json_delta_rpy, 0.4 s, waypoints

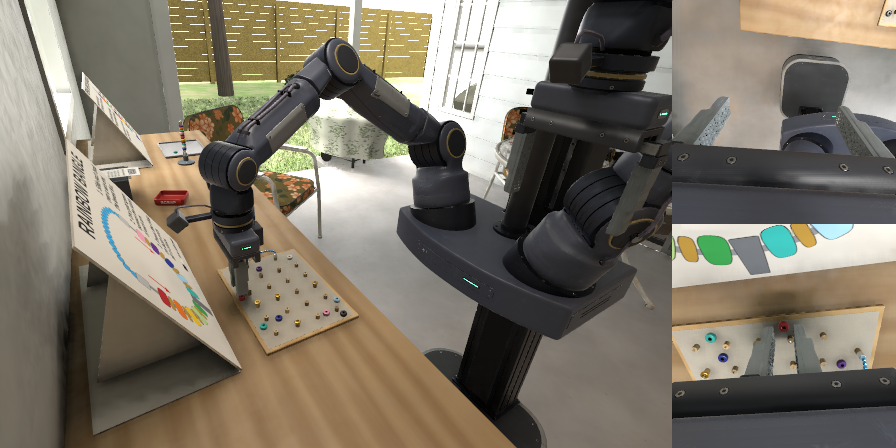R 608 -116 45, 0 0 -100, -1 -100 0, 19. L 341 244 305, 0 0 -100, 0 -100 0, 110. Base. Camera 765 431 466, -49 -74 -47, -85 53 5

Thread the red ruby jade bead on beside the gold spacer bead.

{"right": {"position": {"x": -0.2, "y": -0.4, "z": -24.4}, "rotation": {"roll": 0.0, "pitch": -0.1, "yaw": 0.0}}, "left": {"position": {"x": 0.1, "y": 0.0, "z": 0.0}, "rotation": {"roll": 0.1, "pitch": -0.1, "yaw": 0.0}}, "base": {"forward": -0.1, "left": -0.1, "turn_left": 0.0}}
